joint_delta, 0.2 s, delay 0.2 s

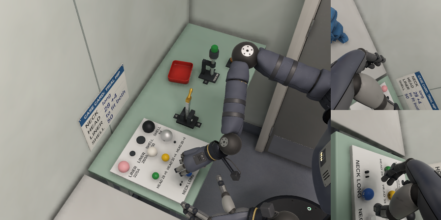R joints 100 22 -116 112 -139 67 -111, 546 -44 891, 25 -31 -92, 85 53 6, 46, tips 15 16 124, 23 77 125, 7 77 125, -10 40 66, -21 39 59. L joints 42 48 -16 144 -143 83 -41, 499 169 1168, 62 -77 -14, -73 -63 26, 96, tips 15 12 123, 21 -106 124, 4 -106 125, -13 -107 122, -28 -104 102. Torso joints 647. Camera 523 557 2058, 10 -59 -80, -99 -11 -3

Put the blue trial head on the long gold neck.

R492498496497491499504494t500505500i500495500m500495500r500500499l500500500
